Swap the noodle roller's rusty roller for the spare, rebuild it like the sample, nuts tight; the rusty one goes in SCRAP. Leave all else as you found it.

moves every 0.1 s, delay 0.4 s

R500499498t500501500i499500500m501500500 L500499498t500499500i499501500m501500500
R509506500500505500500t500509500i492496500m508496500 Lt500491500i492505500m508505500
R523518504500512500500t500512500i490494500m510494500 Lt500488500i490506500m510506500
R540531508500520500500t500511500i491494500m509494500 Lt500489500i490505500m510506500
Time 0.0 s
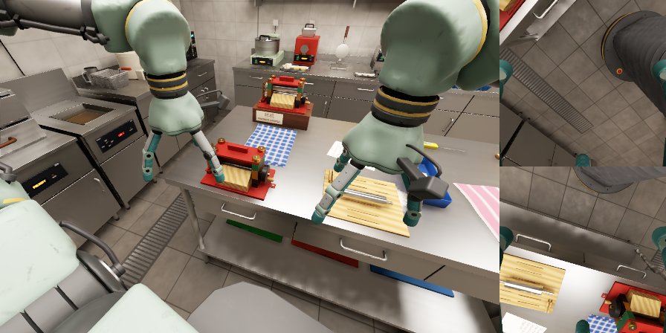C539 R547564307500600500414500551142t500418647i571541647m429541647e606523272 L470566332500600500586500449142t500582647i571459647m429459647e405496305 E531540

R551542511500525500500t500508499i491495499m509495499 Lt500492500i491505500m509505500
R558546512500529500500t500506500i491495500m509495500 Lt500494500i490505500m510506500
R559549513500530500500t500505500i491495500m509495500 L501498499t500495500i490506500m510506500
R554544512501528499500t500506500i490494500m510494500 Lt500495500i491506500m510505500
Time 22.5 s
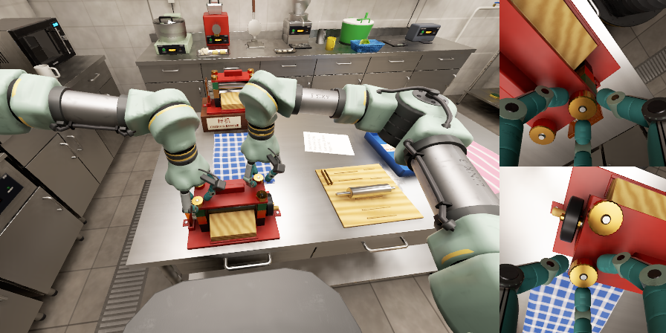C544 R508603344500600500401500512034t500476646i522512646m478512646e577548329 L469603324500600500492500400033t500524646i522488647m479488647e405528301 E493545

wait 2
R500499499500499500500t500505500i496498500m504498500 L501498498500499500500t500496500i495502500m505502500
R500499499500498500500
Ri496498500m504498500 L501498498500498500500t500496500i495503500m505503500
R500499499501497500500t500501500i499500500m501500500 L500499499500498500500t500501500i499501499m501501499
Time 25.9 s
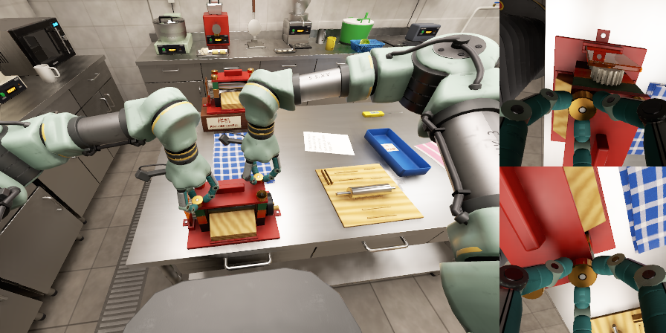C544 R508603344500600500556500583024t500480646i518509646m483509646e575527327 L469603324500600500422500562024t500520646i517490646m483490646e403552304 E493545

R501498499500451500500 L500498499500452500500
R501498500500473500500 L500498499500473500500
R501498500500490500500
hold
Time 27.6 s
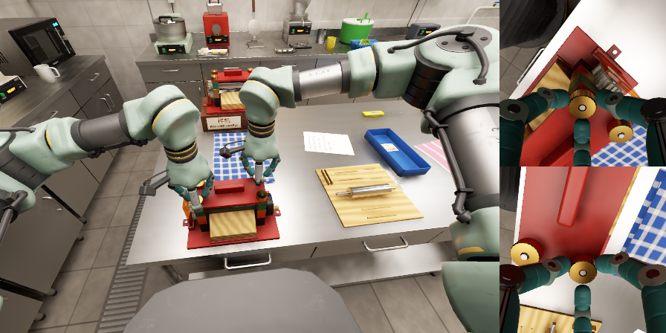C544 R509602344500600500518500598030t500477646i521511646m480511646e574525326 L469602324500600500405500530030t500523646i520488647m481488646e403554304 E493545

R500499498500578500500 L500499499500577500500t500501500
R500499499500578500500 L500499499500577500500
R500499499500578500500 L500499499500577500500
R500499499500578500500 L500498499500578500500
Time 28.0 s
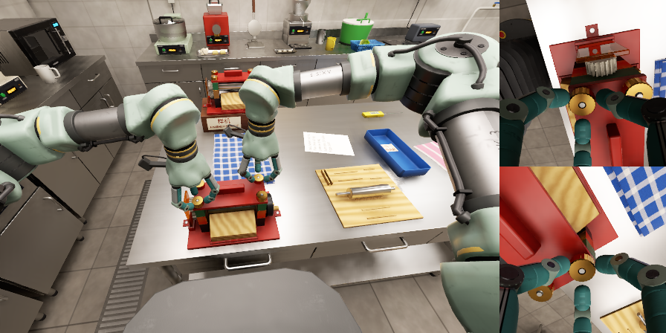C544 R508601345500600500588500547031t500476646i520511646m480511646e575527326 L469601324500600500464500593032t500524646i521488647m479488647e403548304 E493545

R501499498500577500500 L500498499500578500500
R501498498500577500500 L500498499500578500500
R501499498500578500500 L500499498500578500500e501489498
R500500499500578500500 L500501498499578500500
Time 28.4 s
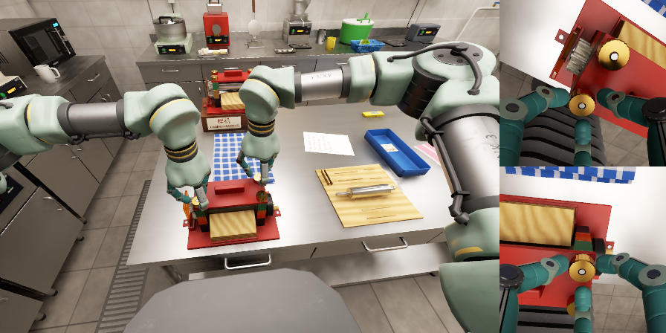C544 R508601345500600500587500451033t500475647i521512646m479512646e576531327 L469601324500600500559500581033t500525646i521488647m479488647e403539303 E493545

R500502499500578500500 L500502498500578500500
R500503499500578499500 L500503499500577500500
R500504499500578500500 L500503499500577500500
R500504498500578500500 L500504499500578500500
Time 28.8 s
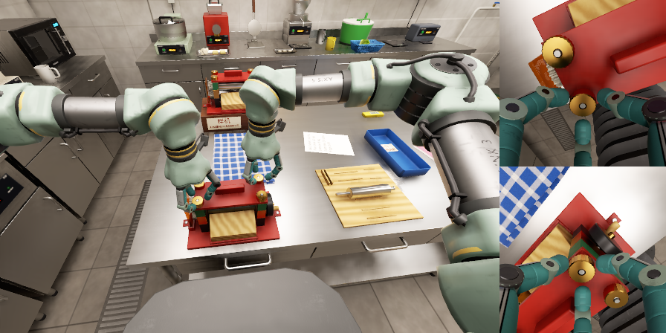C544 R509601344499600500528500404033t500475647i521512646m479512646e577534328 L469601324500600500599500516033t500525646i521488647m479488647e403535302 E493545

R500503499500577500500 L501503499500578500500
R500501499500577500500 L501501499500578500500
R500500499500574500500 L500500499500574500500
R500499499500553500500 L500498499500553500500
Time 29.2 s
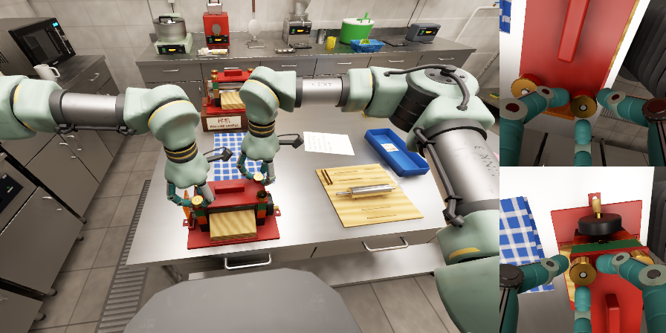C544 R509602345500600500434500425033t500475647i521512646m479512646e577540329 L469602324500600500567500426033t500525646i521488647m479488647e404530302 E493545

R500499498500529500500 L500499499500529500500
hold
hold
hold
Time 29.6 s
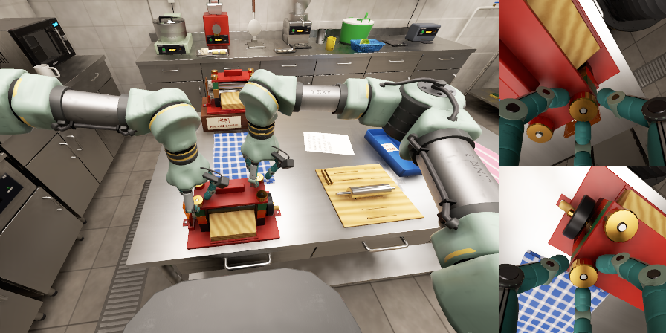C544 R508603345500600500400500492033t500475647i521512646m479512646e577544329 L469603324500600500495500400033t500525646i521488647m479488647e405527301 E493545

hold
Rt500505500i496498500m503498500 L500499498500499500500t500495500i496502500m504502500
R500499499500499500500 L500499498500498500500
R500499499500498500500t500505500 Lt500495500i495502500m504502500
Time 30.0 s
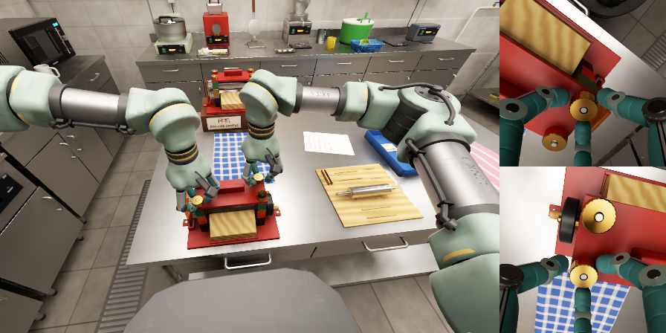C544 R508603344500600500402500518033t500475647i521512646m479512646e577546329 L469603324500600500470500405033t500525646i521488647m479488647e405526301 E493545

R500499499500497500500t500500499i500501500m503498500 L500499499500497500500t500499499i498501499m502501499
R500499499500497500500t500503499i497498499m502499499 L500499499500497500500t500496498i494504497m507504497
R500499499500493500500t500508497i490494496m508495496 L500499499500493500500t500492496i490506494m511507494
R500498499500475500500t500510496i488493494m511494495 L500498499500475500500i489506494m511507494
R500498499500454500500 L501498499500454500500t500492497m510507495
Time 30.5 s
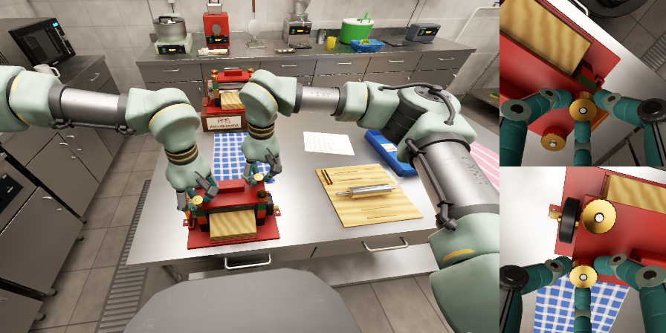C544 R508603344500600500401500517027t500479647i519511647m481511646e577546329 L469603324500600500472500404027t500521647i518489647m481489647e405527301 E493545

R500498499501437500500i490493495 L501498499500437500500i490505495
R500498499501430500500m510496495 L501498498500430500500
R500498499500428500500 L501498498500428500500t500491496i490505495
R500498499500427500500 L501498498500428500500t500490496i488506494m512508494
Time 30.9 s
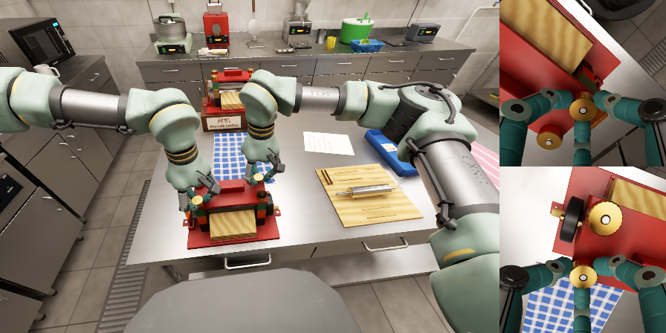C544 R508603344500600500400500501024t500480646i517510646m482509646e577545329 L469603324500600500487500401025t500521646i517491646m483489646e405527301 E493545

R500498499500427500500 L501498498500428500500t500489495i486507493m514509492
R501498498500427500500 L501498499500427500500t500489495i486508493m515510492
R501498498500427500500t500510496i488492494m512495495 L501498499501427500500e499517503
R501498498500427500500t500509497i490493495m510495496 L501498499500427500500
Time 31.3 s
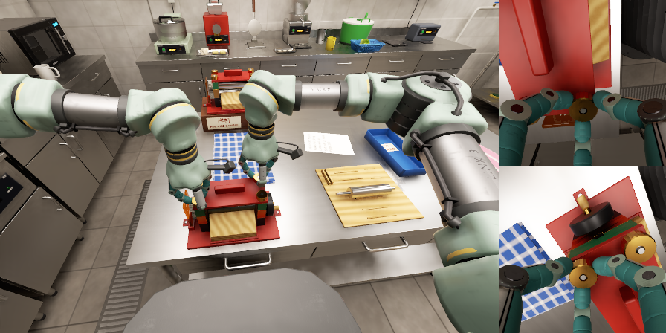C544 R508603344500600500428500430024t500480646i517510646m482510646e577541329 L469603324500600500561500421024t500520646i517490646m482490646e404530302 E493545

R501498498500428500500t500509496m511495495 L501498499500428501500
R501498499500428500500t500511495i488492493m513494494 L500498499500428500500
R501498499500428500500t500509496i491493495m511496495 L501498499500428501500t500491496i487507494m513509493
R501498499500427500500t500510495i489492494m512495494 L500498499501427500500t500493497i490506495m510507495
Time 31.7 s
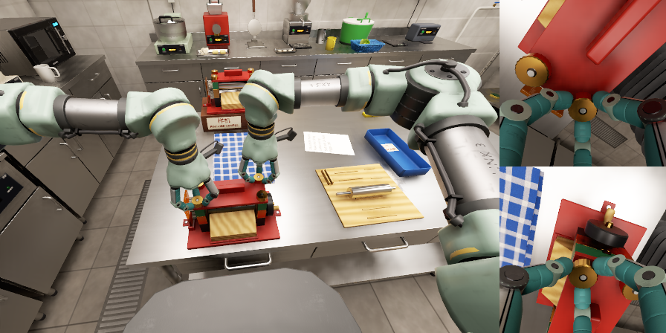C544 R509603344500600500504500400024t500480646i517510646m482510646e577536328 L469603324500600500600500492024t500520646i517490646m482490646e403534302 E493545

R501498498500427500500t500511495i488492493m514494493 L501498499500427501500t500492497i489506495m511508494
R501498499500427500500t500513494i486491492m515493492 L500498499500427500500t500490496i487507493m513509493
R501498499500427500500m515493493 L501498499500428500500t500489495i485508492m515510492
R501498499500427500500 L501498499500428500500e501520502
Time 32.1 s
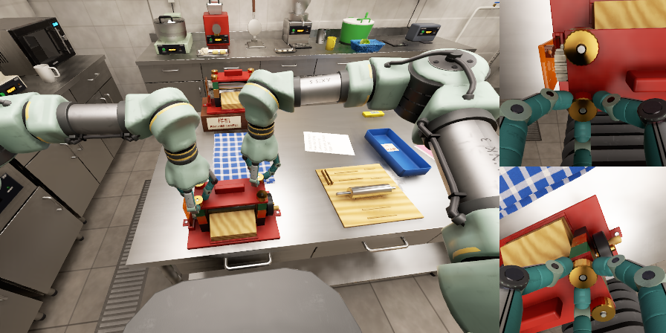C544 R508603344500600500576500435024t500480646i517510646m482510646e576532327 L469603324500600500574500567024t500520646i517490646m482490646e402540303 E493545

R501497499500428500500 L501498498500428501500
R502498499500428500500 L500498498500427501500t500491496i488507494m512509493
R502498499500428500500 L500498498500427501500t500490495i486508493m514510492
R502498499500427500500 L500498498500427500500t500489495
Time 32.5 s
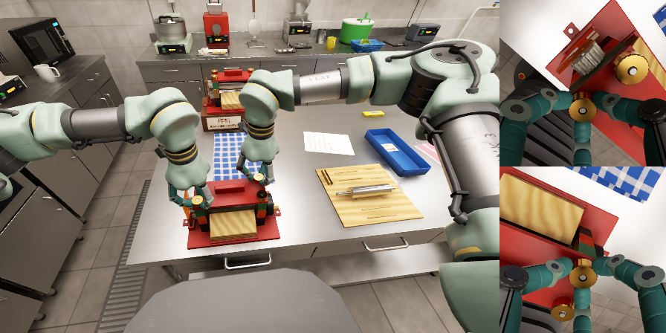C544 R508603344500600500599500513024t500480646i517509646m482509645e575529327 L469603324501600500500500600024t500520646i517490646m483490646e402545303 E493545

R501498499500427500500 L500498498500428500500t500490496i487507494m513509493e505522502
R501498499500427500500 L500498498500428500500i487507493m514509492
R501497500500427500500 L500498498500428500500t500489495i486508492
R501498500501431500500 L500498498500431500500m515510492
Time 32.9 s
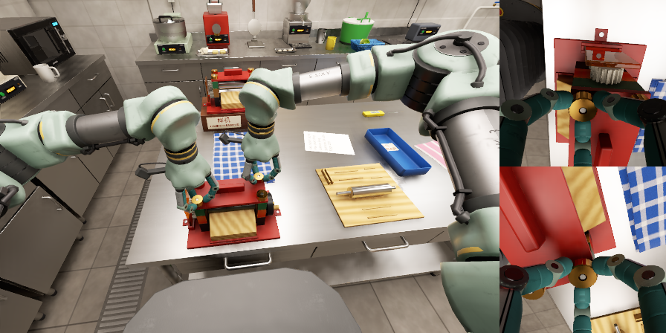C544 R508602344500600500557500582024t500480646i517509646m483509645e575526326 L469602324500600500426500567024t500520646i517490646m482490646e403551304 E493545

R501498499501451500500 L501498498500451500500
R501498499501473500500 L501498498500473500500
hold
hold
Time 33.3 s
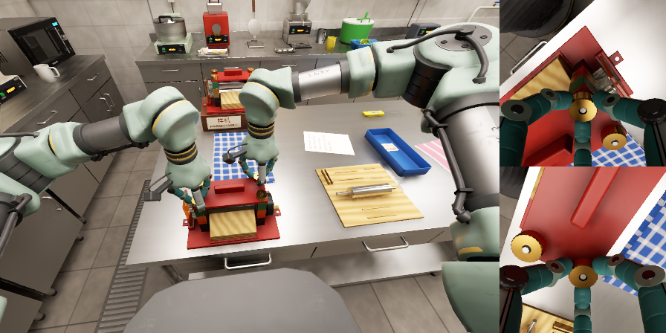C544 R508603344500600499477501597024t500480646i518509646m483509645e574524326 L469603324500600500400500491024t500520646i517490646m482490646e404558304 E493545

hold
hold
R501498500500507500500t500507498i492496497m507496497 L500498498500507500500t500494498i493504497m508505496
R501497500500517500500t500501500i499500500m501500500 L500498498500517500500t500501500i499500500m501500500
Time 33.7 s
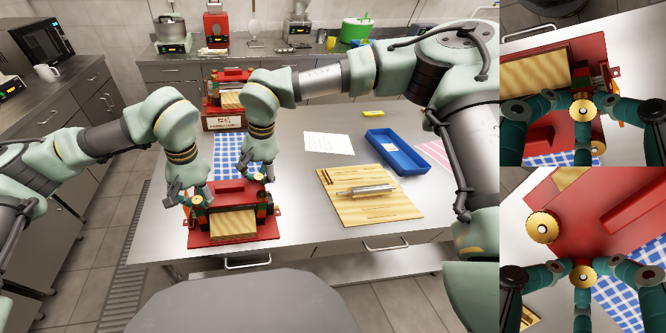C544 R508603344500600500446500584024t500480646i518509646m483510645e574523325 L469603324500600500409500458024t500520646i516490646m482490646e405562304 E493545

R501496499500537500500t500498500i501501500m499501500 L500497498500538500500t500502500i501499500m499499500
R500495499500557500500t500497500i502502500m497501500 L500495499500557500500t500503500i503499500m498499500
R500494499500571500500t500498499 L500494499500571500500
R500494499500576500500i500501499 L500493499500576500500t500501500
R501495499500577500500 L501494499500577500500e497477499
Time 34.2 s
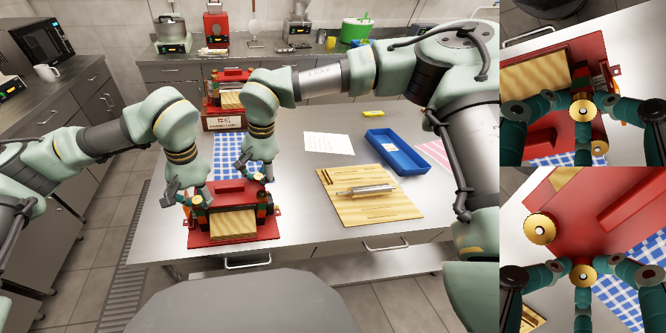C544 R509602344500600500455500589026t500479647i519509647m483511646e574523325 L469603324500600500405500468026t500521646i517489646m481490647e404561305 E493545

R500495499500578500500 L501495499500577500500i501500500m500499500e498480499
R500497499500578500500t500499500i500501500m499501500 L500496499500577500500t500501500i502500500
R500498498500578500500t500499501i501501501 L500498499500578500500m499499500
R500499498500578500500i501501501m499501501 L500498499500578500500
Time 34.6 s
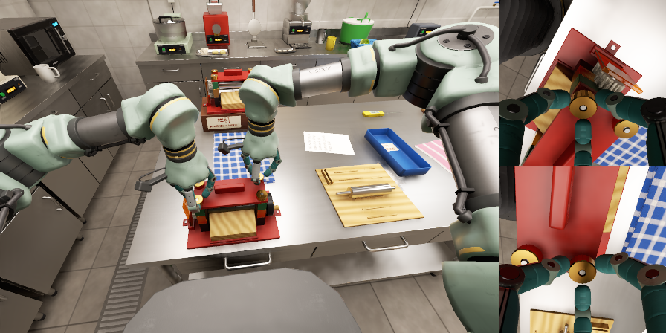C544 R508601345500600500531500595030t500477646i521511646m480511646e574524326 L469601324500600500410500544030t500523646i519488646m479489646e403554304 E493545

R500499498501578500500m499501501 L500499498500578500500
R501499498500578499500t500499500i500501500 L500498498500577500500
R500499498500578500500 L500499498500578499500t500501500i501499500
R501498499500578500500 L500499499500578499500
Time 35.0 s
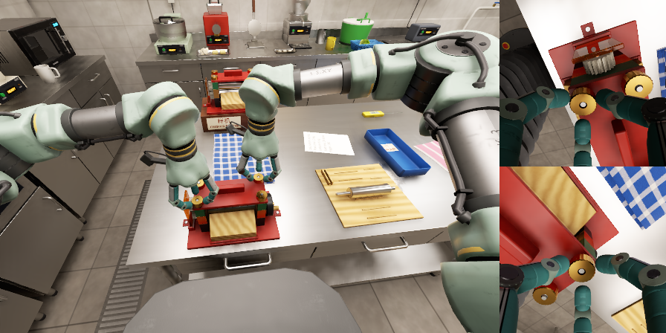C544 R508601345500600499593501536032t500476646i521512646m480512646e575526326 L469601324500600500477500597032t500524646i521488646m479488646e402547304 E493545

R500498499500578500500 L500499499500578499500
R500499499500577500500 L500498499500577500500
R500499499500577500500 L501498499500577500500
R500500499500578500500 L501500499500578500500
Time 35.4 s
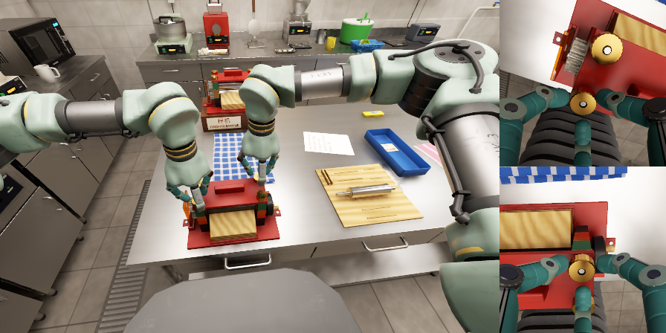C544 R508601344500600500586500450034t500475647i521512646m479513647e576529327 L469601324500600500562500579034t500525646i521488646m478488646e402540303 E493545

R500502499500578500500 L501502499500578499500
R500504499500578499500 L500503499500578499500
R500504498500578499500 L500504498500578500500
R500504498500578500500 L500504499501578500500
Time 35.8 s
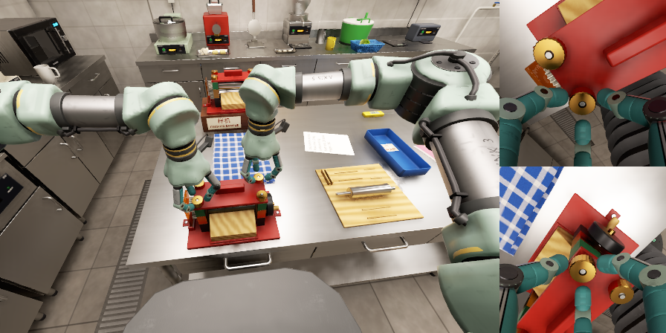C544 R508601344499600500516500401034t500475647i521513646m479513647e576532327 L469601324500600500600500502034t500525646i522487646m478488646e403535302 E493545

R500503498500578500500 L500503499500578500500
R501501499501578500500 L500501499500577500500
R500500499500573500500 L500499499500573500500
R500499499500553500500 L500499499500553500500
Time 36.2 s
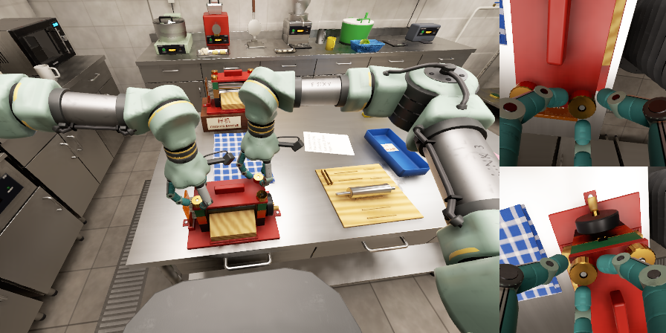C544 R508602344500600500425500434034t500475647i521513646m479513647e577539329 L469602324500600500555500417034t500525646i522487646m478488646e404530302 E493545

R500499499500529500500 L500499499500529500500
hold
hold
hold
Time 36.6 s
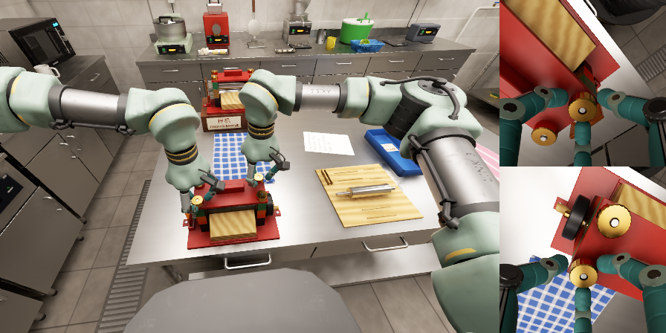C544 R508603344500600500400500504034t500475647i521513646m479513647e577543329 L469603324500600500483500401034t500525646i522487646m478488646e405527301 E493545

L500499498500500500500
Rt500505500i496498500m505497500 Lt500496500i497502500m504502500
R500498498500499500500 L500499498500499500500
R500498498500498500500t500505500i496497500m505497500 L500499499500498500500m504502500
R500499498500497500500t500501499i499499499m502499499 L500499499500497500500t500496501i497502501m500501500
R500499499500497500500t500505498i493496497m507496496 L501498499500497500500i497502501m499500500
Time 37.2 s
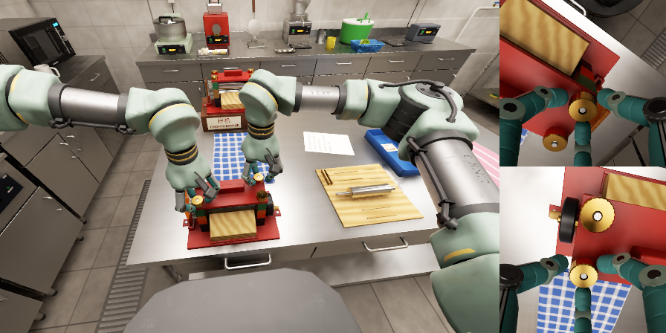C544 R508603345500600500402500520034t500475647i521513646m479513647e577544329 L469603324500600500468500405034t500525646i522487646m478488646e405526301 E493545

R500499499500497500500t500510495i487492493m514492492 L501498499500497500500t500501500i499500500m501501499
R500498499500485500500t500513494i484491492m517491491 L501499499500486500500t500496497i494504496m508504496
R500498499500464500500i485491492 L500499499500464500500t500491495i489506493m513507494
R500498499500444500500 L500499498500444500500i490506495
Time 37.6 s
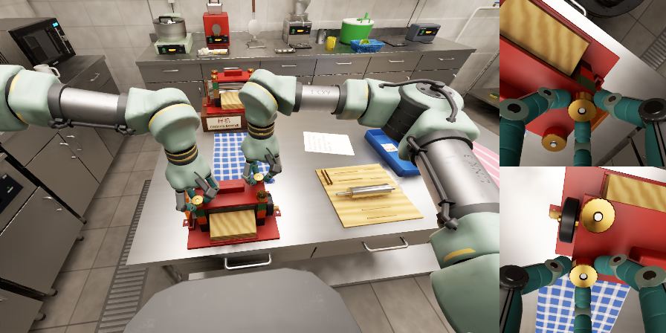C544 R508603344500600500402500518027t500479647i519511647m482510647e577544329 L469603324500600500469500405028t500521646i519489646m481489647e405526301 E493545

R501498498500432500500 L500498498501432500500m510507496e496515502
R501497498500429500500t500511495m516493492 L501498498501429500500
R501498498500428500500i486490492 L501498499500428500500
R501498498500428500500 L501498499500428500500i488505494m510507495
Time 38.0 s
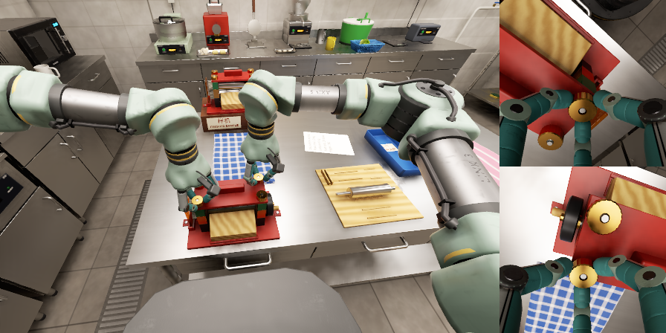C544 R508603344500600500400500494024t500480646i517511646m483509646e577542329 L469603324500600499492499400025t500520646i518491646m482490646e405527301 E493545

R501498498500427500500 L500498499500427500500i489505495m509507496
R501497498500427500500 L500498499500427500500
R501498499500427500500m517494491 L500498498500427500500t500490496i488506494m511508495
R501498499500427500500 L500498498500428500500t500492496i489505495m509507495
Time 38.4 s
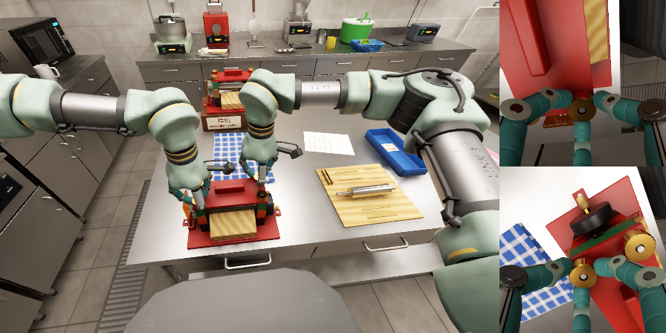C544 R508603344500600500427500431024t500480646i517511646m483509646e577539328 L469603324500600500558500419024t500520646i518491646m483490646e404531302 E493545

R501498499500428500500 L500498498500428501500t500491496
R502497499500428500500i487489492m517495492 L500498499500428501500t500489495i487506493m511508494
R502497499500428500500 L501498499500427500500t500491496i489504495m508506496
R502497499500427500500 L501498498500427500500t500490495i488505494m510507495
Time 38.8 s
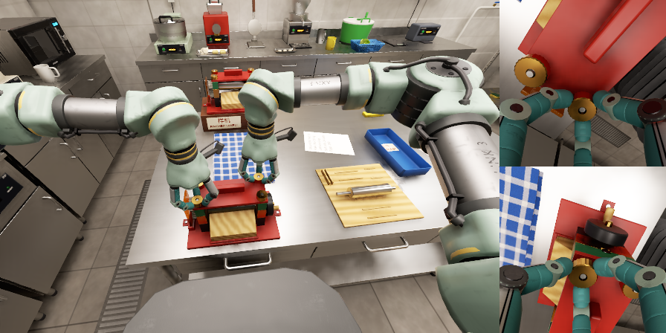C544 R508603344500600500502500400023t500480646i517511646m483508646e576534328 L469603324500600500599500488024t500520646i518491646m483490646e403535302 E493545

R501498499500427500500 L500498498500427500500t500488495i486506494m511508494
R501498500500427500500 L500498498500428501500t500487495i485507493m513509493
R501497500500427500500 L500498498500428501500e502522503
R501497500500428500500 L501498498500428501500t500487494
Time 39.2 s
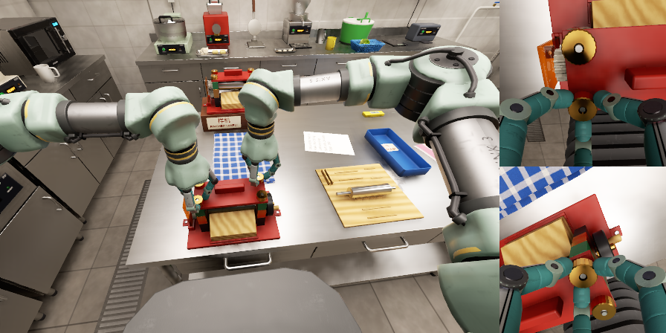C544 R508603344500600500582500442023t500480646i517510646m483508646e575530327 L469603324500600500568500573024t500521646i518491646m483491646e402541303 E493545

R501497500500428500500 L501498498500427500500
R501497500500428500500m517496492 L500498498500427500500
R501497500500427500500 L500498498500428500500
R501497500500427501500 L501498498500428500500
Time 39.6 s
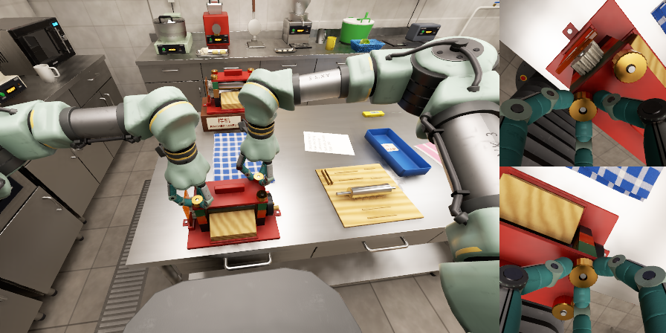C544 R508603344500600499599500512023t500480646i517510646m483509646e575528327 L469603324500600500503500600024t500520646i517491646m482491646e402545303 E493545

R501497500500427501500 L501498498500428500500
R501497500500427501500 L501498498500427500500i487508492m514508493
R500497499501427500500 L501498498500428500500
R500497499501440500500 L501498498500440500500
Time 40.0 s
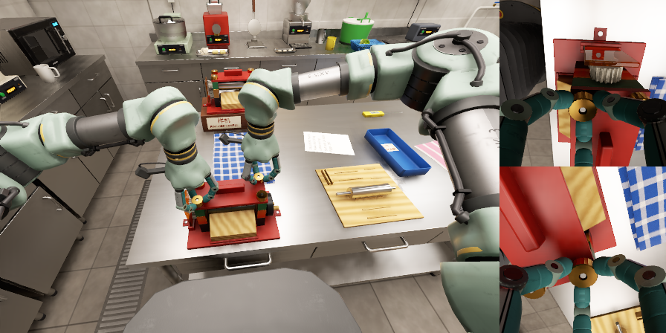C544 R508603344501600499558500581023t500480646i517510646m483509646e574526326 L469603324500600500428500569024t500520646i517491646m482491646e403553304 E493545

R500497499501462500500 L501498498500462500500
R500498499500483500500
hold
hold
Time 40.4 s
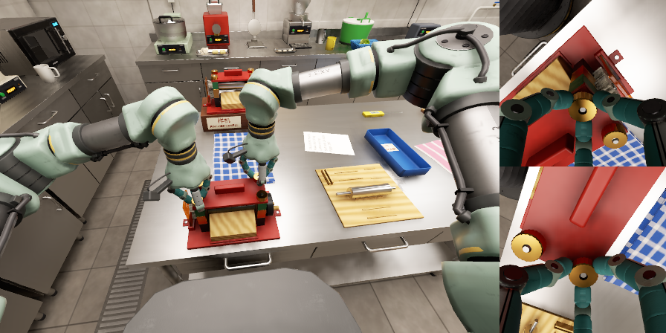C544 R509603344500600499479501598024t500480646i518510646m484509646e574524325 L469603324500600500400500494024t500520646i517491646m482491646e404559304 E493545

hold
R500497499500507500500t500509496i489493494m512496494 L501498498499508500500t500490496i490507495m511506495
R500497499500517500500t500503499i496497498m504499498 L501498498499517500500t500497499i497502499m504502499
R500496499500537500500t500499500i501500500m499500500 L501497498500538500500t500501500i501500500m499500500
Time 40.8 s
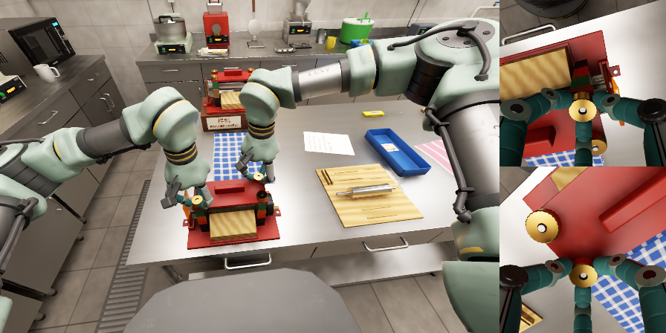C544 R509603344500600500448500585024t500480646i518510646m484509646e574523325 L469603324500600501408500461024t500520646i517491645m482491646e404562304 E493545

R500495499501556500500t500498500i501502500m498501500 L500495498500557500500t500502500i502499500m499498500
R500493498501570500500t500498500i501502500m498501500 L500494499500571500500t500502500i503499500m499498500
R500493498500576500500 L500493499500576500500
R501494498500577500500 L500494499500577500500i501500500e498477499
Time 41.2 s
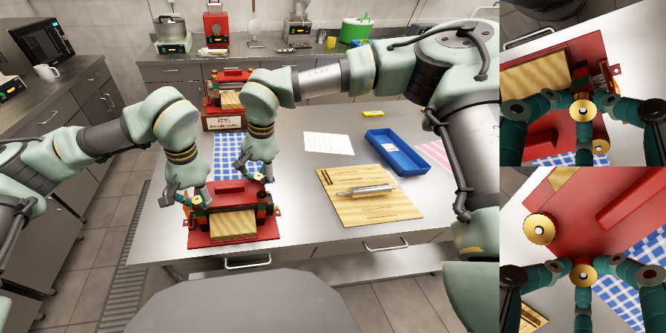C544 R509603344500600500457500590025t500479646i519509646m484510646e573523325 L469603324500600500405500470025t500521646i517490646m481492647e404561304 E493545

R501496499500578500500 L501495499500578500500m499499500e498480499
R501497499500578500500m498501500 L500497499500578500500
R500498499500578500500t500499500i501501500m497501500 L500497499500577500500t500501500i501499500
R500499498500577500500 L500498499500577500500m499499500
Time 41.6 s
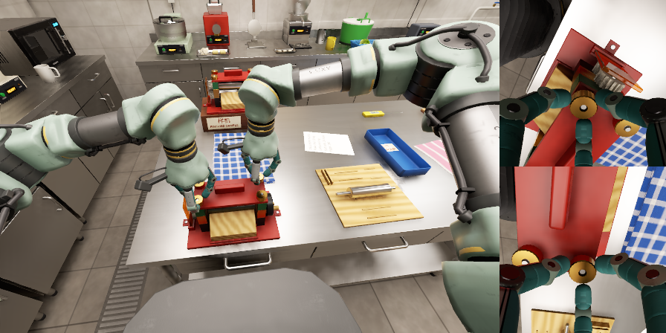C544 R508601344500600500532500595030t500477646i520511646m481511646e574524326 L469601324500600500411500546030t500523646i520489646m480490647e403554304 E493545

R500499498501577500500 L500499499500577500500t500501500
R500499499501577500500t500499500 L500499499500578499500t500501500i501499501m500499500
R500499499500578500500 L500499499500578499500
R500499499500578500500 L500498499500578499500
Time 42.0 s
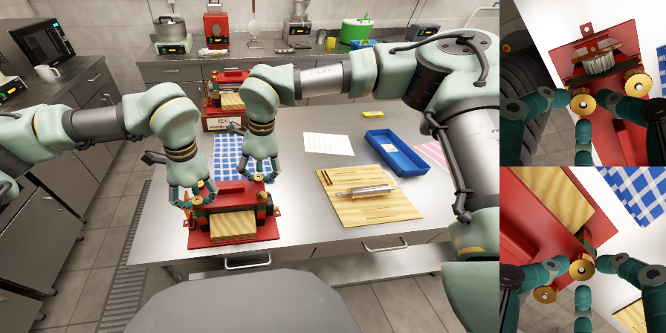C544 R508601344500600499594500534032t500476646i521512646m480512646e575526326 L469601324500600500480500598031t500524646i520489646m479489647e402547304 E493545

R501498499500578500500 L500498499500577500500
R500499498500577500500 L501498499500577500500
R501499498500577500500 L501499498500577500500
R500500499500578500500 L501500498500578500500
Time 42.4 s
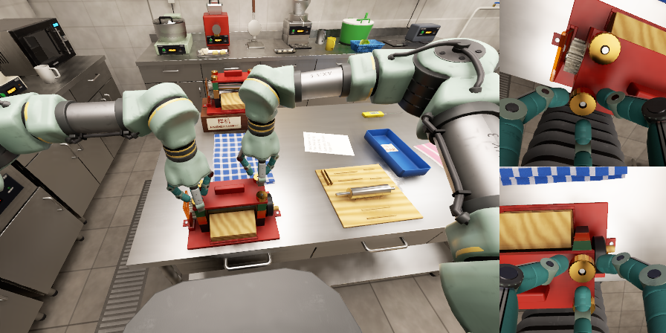C544 R508601345500600500586500449034t500475646i521512646m479512646e575529327 L469601324500600500563500577034t500525646i522488647m478488647e402541303 E493545

R500502499500578500500 L500502499500578500500
R500503499500578500500 L500503499500578500500
R500504498500577500500 L500504499500577499500
R501504498500578499500 L500504499500577499500
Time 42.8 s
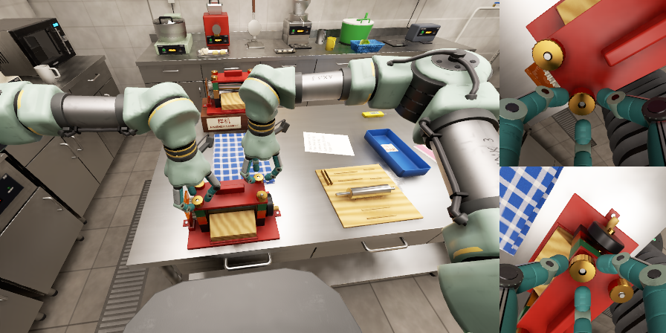C544 R508601344500600500515500401034t500475646i521512646m479512646e576532327 L469601324500600500600500500034t500525646i522488647m479488647e403535302 E493545

R500503499500578499500 L500503499500577500500
R500501499500578500500 L500501499500578500500e503494499
R500500499500573500500 L500500499500574500500
R500499499501553500500 L500499498500553500500
